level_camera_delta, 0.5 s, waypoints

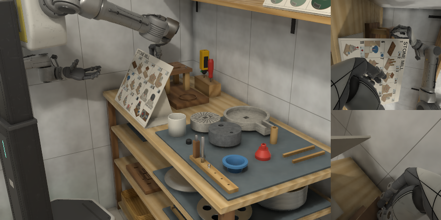R -68 549 2053, 0 100 0, -67 0 74, 3, tips 17 41 134, 26 59 135, 6 60 135, -11 45 66. L -391 485 1819, 70 -49 -52, -71 -53 -46, 104, tips 9 10 133, 25 -112 135, 6 -113 135, -11 -113 131. Base. Camera 1520, -1 37 93, 100 3 0

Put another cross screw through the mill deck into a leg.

R500505500499500500504t500498500i500502500m500502500r500499501 L500500501500500500500t500500500i500500500m500500500 B500500500
